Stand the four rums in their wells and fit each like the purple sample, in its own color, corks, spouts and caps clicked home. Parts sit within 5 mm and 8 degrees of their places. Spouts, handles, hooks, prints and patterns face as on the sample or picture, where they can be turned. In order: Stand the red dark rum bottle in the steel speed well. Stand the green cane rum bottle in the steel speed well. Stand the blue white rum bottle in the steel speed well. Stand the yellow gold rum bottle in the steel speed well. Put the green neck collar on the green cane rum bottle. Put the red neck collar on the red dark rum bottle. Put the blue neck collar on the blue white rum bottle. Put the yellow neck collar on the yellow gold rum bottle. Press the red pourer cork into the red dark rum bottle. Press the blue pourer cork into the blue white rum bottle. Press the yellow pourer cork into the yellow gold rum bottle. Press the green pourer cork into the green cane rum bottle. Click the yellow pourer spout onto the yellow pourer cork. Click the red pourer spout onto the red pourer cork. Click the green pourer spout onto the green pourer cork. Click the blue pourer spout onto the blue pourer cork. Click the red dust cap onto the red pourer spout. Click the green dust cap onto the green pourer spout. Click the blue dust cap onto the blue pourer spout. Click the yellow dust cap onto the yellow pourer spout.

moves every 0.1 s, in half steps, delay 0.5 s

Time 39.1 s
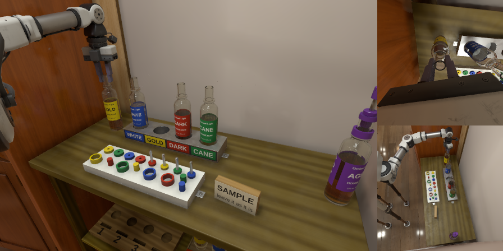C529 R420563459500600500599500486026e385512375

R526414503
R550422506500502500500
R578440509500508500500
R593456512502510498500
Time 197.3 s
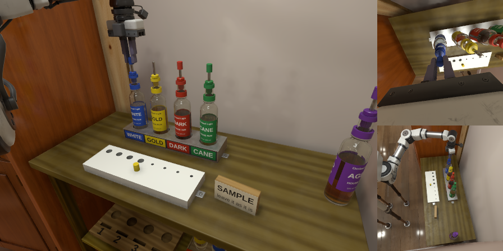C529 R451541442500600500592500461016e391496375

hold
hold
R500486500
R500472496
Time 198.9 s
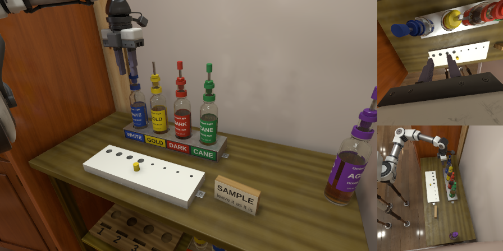C529 R454548417500600501592500460033e380496367

R508584432
R510584433
R509580437
R508574445
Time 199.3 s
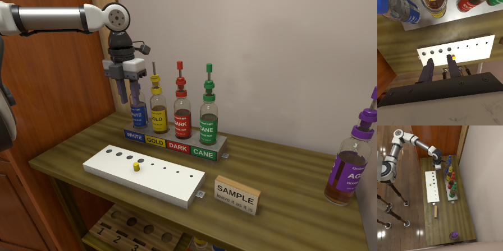C529 R456566402500600500592500460033e374502364

R505558458
R503544470
R502528484
R501516492
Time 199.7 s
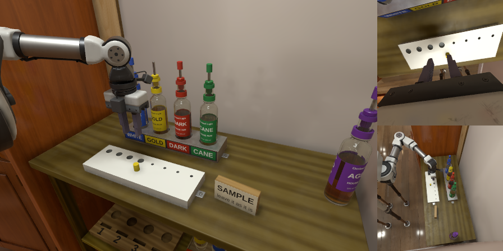C529 R458583388500600500592500460033e371510363

R500506498
hold
hold
hold
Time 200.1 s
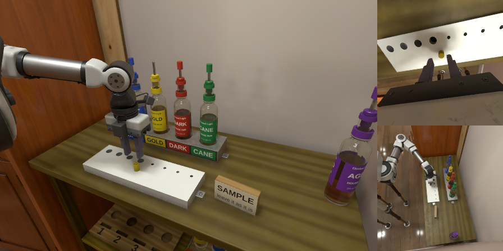C529 R459595380500600500592500460033e371515364

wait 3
R500520500
R500540500
R502548500
R500540500
R500524500
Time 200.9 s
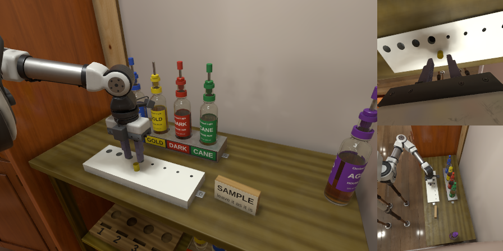C529 R459596379500600500592500460033e371517364

hold
hold
R500500500500500500467
hold
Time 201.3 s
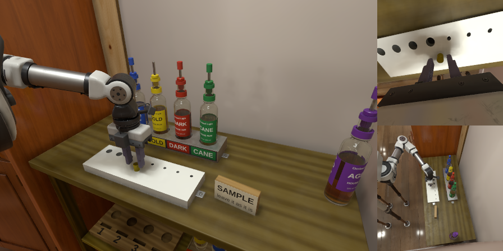C529 R459603379500600500591500460033e372520365

hold
hold
hold
hold
hold
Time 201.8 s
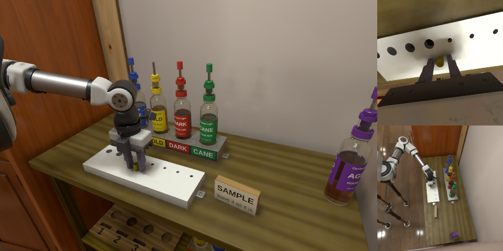C529 R459606379500600500592500460033e372522365

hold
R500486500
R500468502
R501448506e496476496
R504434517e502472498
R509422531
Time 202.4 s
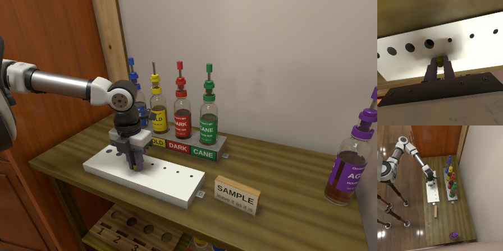C529 R459606379500600500592500460016e372522365

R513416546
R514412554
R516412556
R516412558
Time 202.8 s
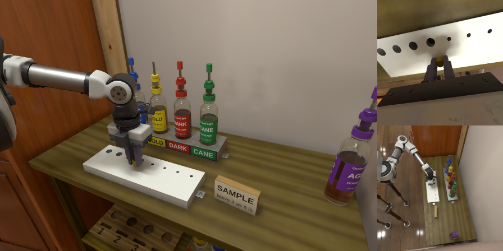C529 R459600380500600500592500460016e372518365

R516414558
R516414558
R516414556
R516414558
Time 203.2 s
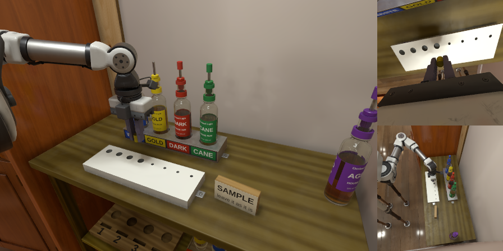C529 R461582389500600500592500460016e374510366

R514416558
R513418560
R515420562
R517430566
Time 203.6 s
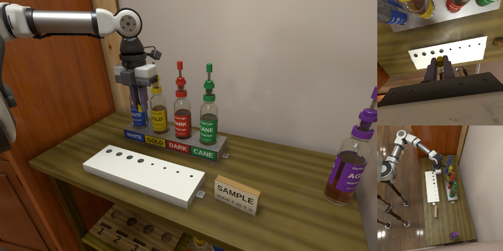C529 R464564401500600500592500460016e379502369

R517444566
R514466558
R509484547
R505496531
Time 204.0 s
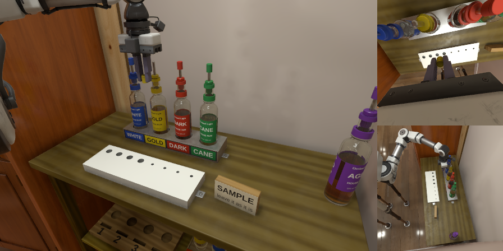C529 R468546413500600500592500460016e387495372

R502498516
R501500506
hold
hold
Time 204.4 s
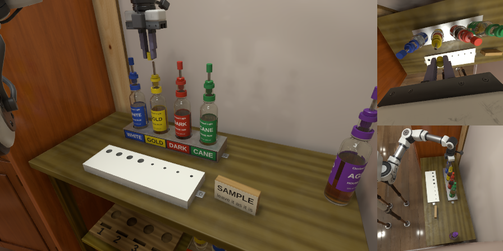C529 R471534426500600499592500460016e397491377

hold
hold
hold
hold
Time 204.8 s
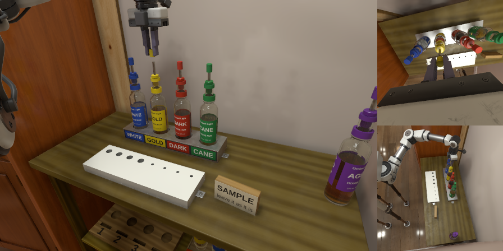C529 R472534431500600500592500460016e400491378

R502506502
R502514502
R502520502
R500522500
R498522500
R498522500
R500526500
R502528500
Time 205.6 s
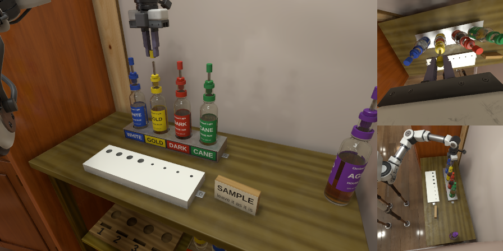C529 R472535431500600500592500460016e400492378

R500528500
R500534500
R500536502
R500534502
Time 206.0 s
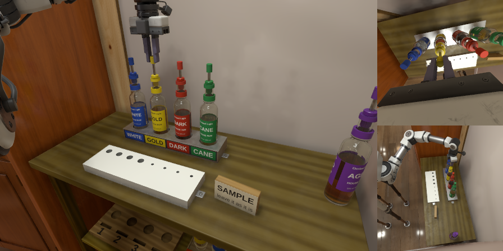C529 R472540431500600500592500460016e399494379

R500522504
R500508504
R500500502
R500492500
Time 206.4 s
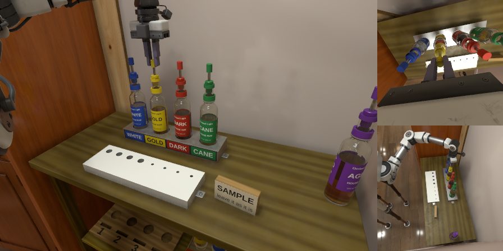C529 R472542431500600501592500460016e398495379

R500490500
R500490500
hold
hold
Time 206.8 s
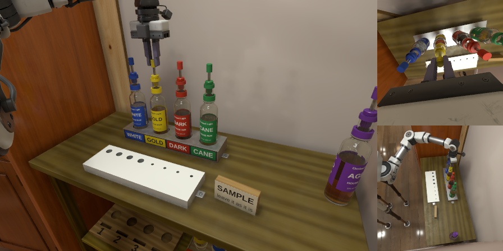C529 R472542431500600500592500460016e398495379

hold
hold
R500500500
R500506500500502500517
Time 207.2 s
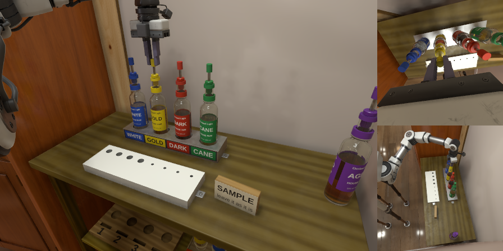C529 R472541431500600500592500460016e399495379

hold
R500500498500500500500
hold
R500502500
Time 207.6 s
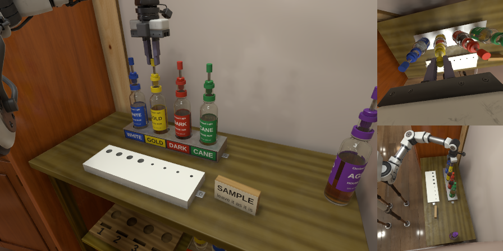C529 R472541431500600500592500460016e399495379

hold
hold
R500472500
R497444494
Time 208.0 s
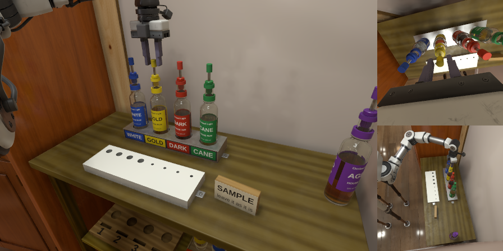C529 R472542431500600500591500459033e398495379

R485432470
R472438443
R462454421
R457470413e437476449
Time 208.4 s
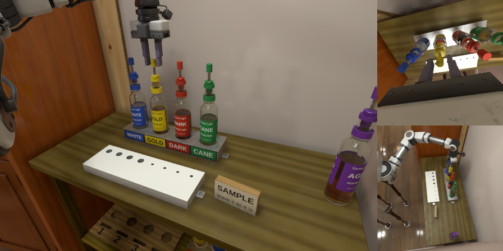C529 R472542431500600500591500459033e398495379

R462484423
R472490443
R485496468
hold
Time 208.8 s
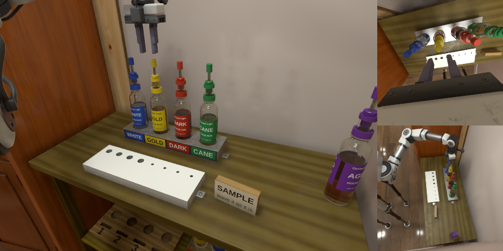C529 R469529425500600500591500460033e395489375

hold
hold
hold
hold
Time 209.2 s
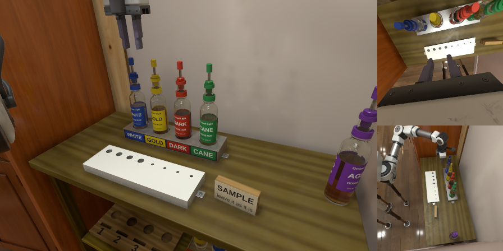C529 R461524410500600501591500459033e384486366

hold
hold
hold
hold
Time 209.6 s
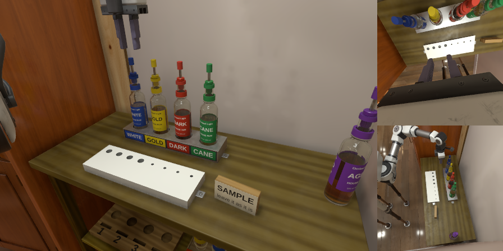C529 R461524409500600500591500460033e383486365

hold
hold
hold
hold
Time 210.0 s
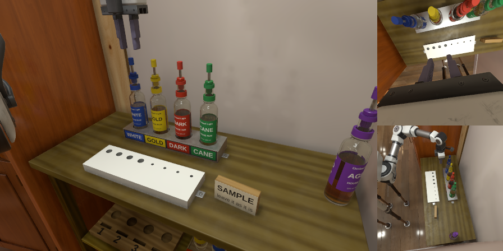C529 R461524409500600500591500460033e383486365

hold
hold
hold
hold
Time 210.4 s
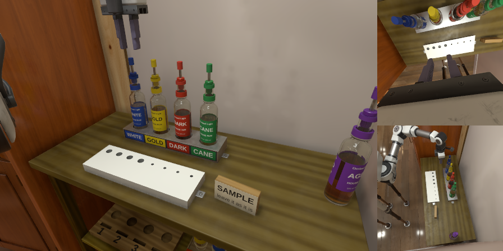C529 R461524409500600500591500460033e383486365

done
